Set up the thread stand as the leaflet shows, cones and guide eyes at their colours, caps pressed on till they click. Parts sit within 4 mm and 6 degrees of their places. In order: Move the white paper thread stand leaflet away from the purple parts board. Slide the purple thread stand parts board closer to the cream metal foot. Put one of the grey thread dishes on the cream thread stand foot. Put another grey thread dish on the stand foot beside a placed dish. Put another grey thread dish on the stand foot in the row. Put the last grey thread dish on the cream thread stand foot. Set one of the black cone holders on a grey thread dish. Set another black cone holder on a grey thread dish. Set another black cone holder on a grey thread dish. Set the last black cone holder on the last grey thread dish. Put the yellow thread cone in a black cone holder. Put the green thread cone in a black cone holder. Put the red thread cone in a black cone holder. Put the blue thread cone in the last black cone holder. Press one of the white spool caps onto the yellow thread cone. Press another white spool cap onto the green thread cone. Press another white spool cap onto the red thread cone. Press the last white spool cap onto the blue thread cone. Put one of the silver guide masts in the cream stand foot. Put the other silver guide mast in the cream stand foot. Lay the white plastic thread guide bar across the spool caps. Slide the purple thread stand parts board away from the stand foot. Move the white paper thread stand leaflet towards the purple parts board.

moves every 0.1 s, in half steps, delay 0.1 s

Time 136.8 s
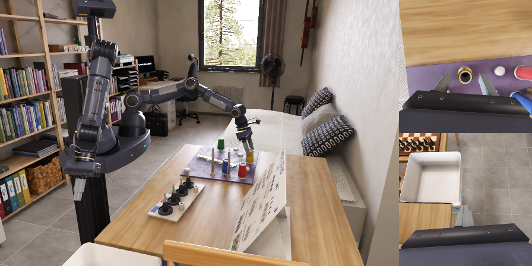C518 R394629462491585447401500517000e408511528 L568645609531594486457500410063e486564655

L497512503
hold
L497498500
L497498500500500500463
hold
L499498501
hold
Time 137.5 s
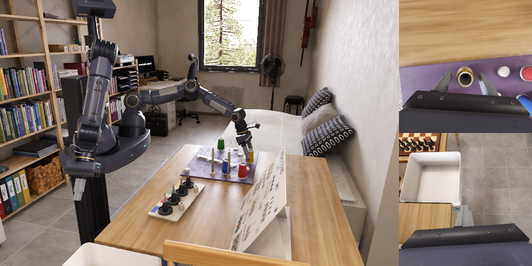C518 R394629462491585447401500517000e408511528 L568649609531594486457500410063e487566655

hold
hold
hold
hold
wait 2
L494478497
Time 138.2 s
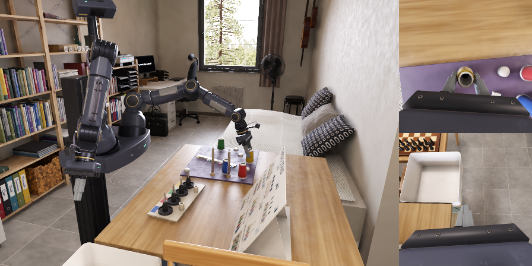C518 R394629462491585447401500517000e408511528 L568649609531594486457500410038e487566655

L486456491
L466442471
L444444453e482444498
L434440441
L429442440
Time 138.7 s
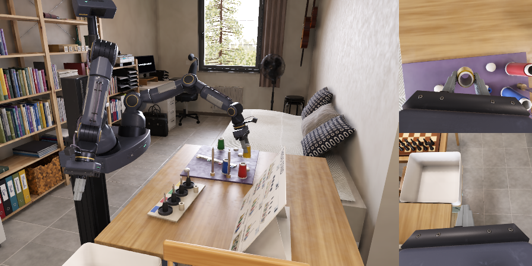C518 R394629462491585447401500517000e408511528 L562639603531594486457500410038e484556655

L428442441
L428440441
L431440441
L431440441
L431442444
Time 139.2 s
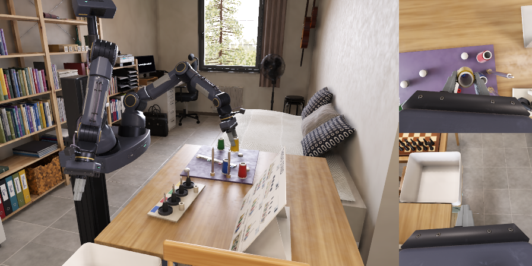C518 R394629462491585447401500517000e408511528 L542623586531594486457501410038e476539649

L429442443
L428446441
L425452438e474474475
L420468435e478482469
L416484433
